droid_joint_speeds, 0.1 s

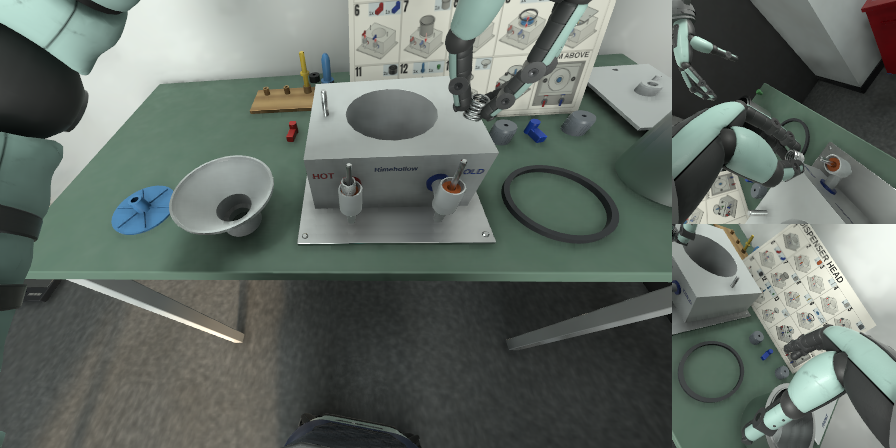R joints 145 102 -77 104 142 -102 46, 529 -312 220, 0 0 -100, 91 43 0, 81, tips 13 -10 103, 18 89 104, 3 90 105. L joints 131 43 -58 83 147 -94 10, 516 -69 178, 0 0 -100, 11 99 0, 7, tips 13 -28 104, 21 -47 106, 5 -47 106. Torso joints 37. Base. Camera 313 11 288, 55 14 -82, 14 -99 -8

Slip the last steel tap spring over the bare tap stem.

[0.00, -0.01, 0.00, -0.01, 0.00, 0.00, 0.00, 0.00, 0.000, 0.000, 0.000, 0.000, 0.000, 0.000, 0.000, 0.000, 0.000, -0.01, 0.00, 0.00, -0.01, 0.00, 0.00, -0.01, 1.00, 0.000, 0.000, 0.000, 0.000, 0.000, 0.000, 0.000, 0.000, 0.000, 0.000, -0.048, -0.025, 0.00]
